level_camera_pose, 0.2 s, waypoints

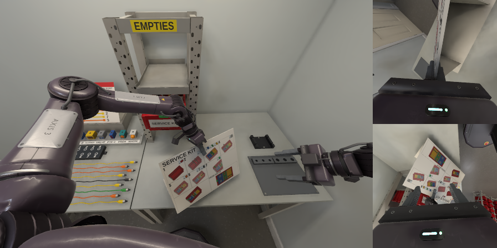R 339 429 214, -54 77 35, -28 23 -93, 75. L 82 535 334, 46 84 -30, -42 50 75, 3. Base. Head 13 45. Camera 786, 0 71 70, 100 0 0
R585607303446577535472523407075 L520634334546584470458550575003 B500500500 E500500

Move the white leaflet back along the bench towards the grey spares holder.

L528634338543583465466551579000
